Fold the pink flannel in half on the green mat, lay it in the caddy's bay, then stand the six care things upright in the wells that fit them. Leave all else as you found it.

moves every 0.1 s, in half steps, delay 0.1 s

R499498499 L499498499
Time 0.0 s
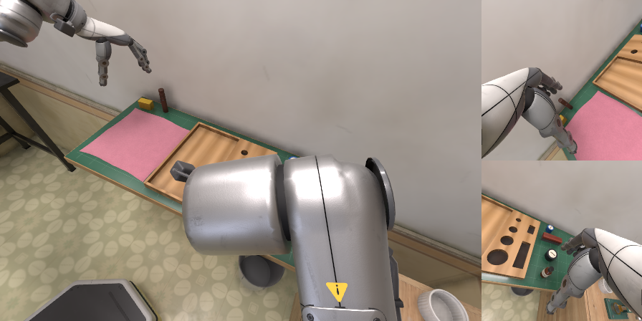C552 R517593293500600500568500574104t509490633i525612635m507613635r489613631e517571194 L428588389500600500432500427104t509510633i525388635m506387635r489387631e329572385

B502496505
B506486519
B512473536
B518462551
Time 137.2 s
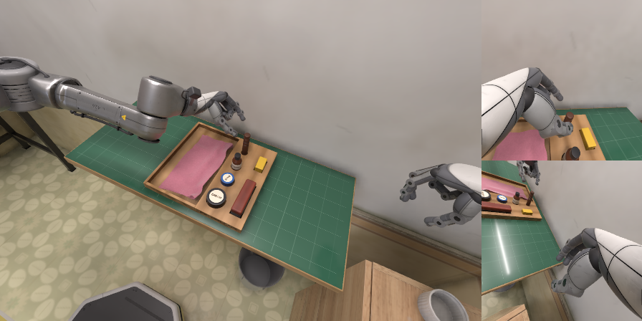C552 R598593298500600500473500596039t514523634i526578636m507579635r489543571e555548205 L505606368570568480468505406032t513482634i516416636m507453580r489457571e374584364

L422444462510518530500e458386517
L419444459510520533500
L422446459510520533500
L426450461509520531500
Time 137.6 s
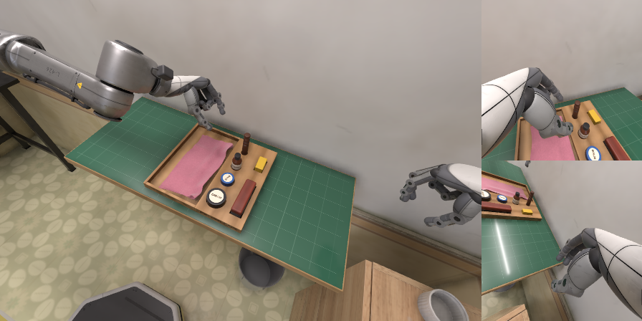C552 R598593298500600500473500596039t514523634i526578636m507579635r489543571e555548205 L489595360552582477455504411032t513482634i516416636m507453580r489457571e364563367

L441460469506516525500
L456472479504512518500
L476484487
hold
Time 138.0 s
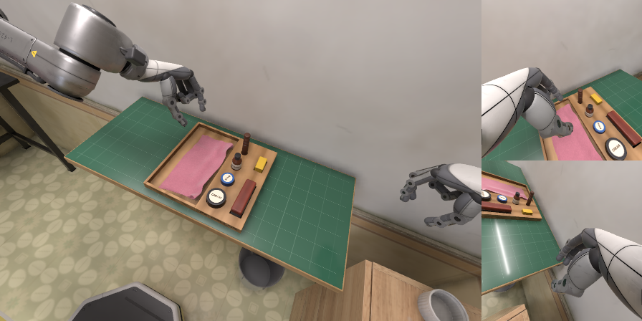C552 R598593298500600500473500596039t514523634i526578636m507579635r489543571e555548205 L477588354537590477446501416032t513482634i516416636m507453580r489457571e357548366

hold
hold
hold
hold
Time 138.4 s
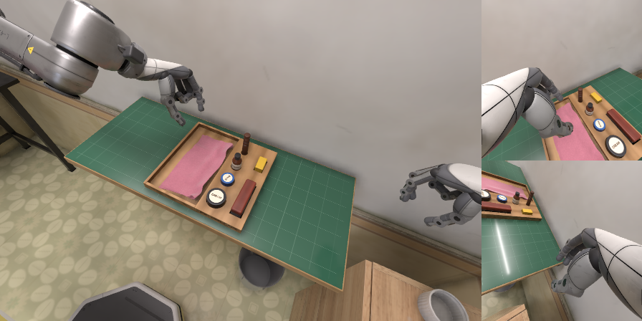C552 R598593298500600500473500596039t514523634i526578636m507579635r489543571e555548205 L477588354536590477446500416032t513482634i516416636m507453580r489457571e357546366

hold
hold
hold
hold
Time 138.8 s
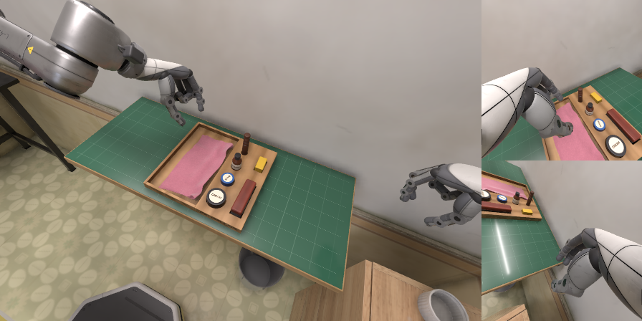C552 R598593298500600500473500596039t514523634i526578636m507579635r489543571e555548205 L477588354536590477446500416032t513482634i516416636m507453580r489457571e357546366

hold
hold
hold
hold
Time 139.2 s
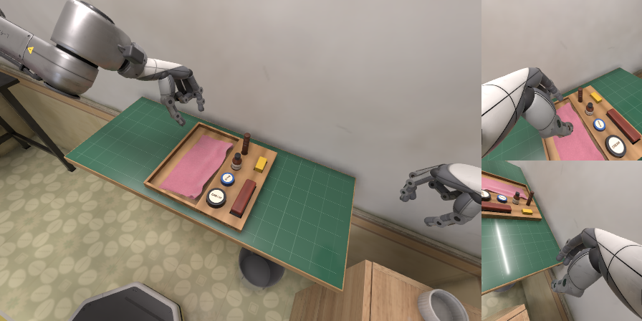C552 R598593298500600500473500596039t514523634i526578636m507579635r489543571e555548205 L477588354536590477446500416032t513482634i516416636m507453580r489457571e357546366

done
